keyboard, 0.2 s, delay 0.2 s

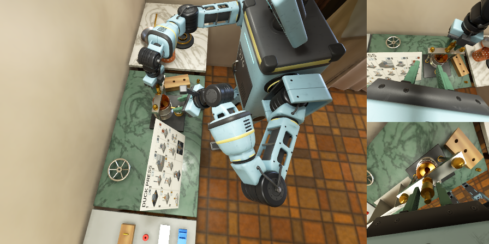R -136 730 488, 0 100 1, 47 -1 88, 41. L -21 603 319, -62 75 23, 35 0 94, 42. Base. Camera 1801, 0 93 37, 100 0 0

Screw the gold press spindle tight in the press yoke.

R> q24
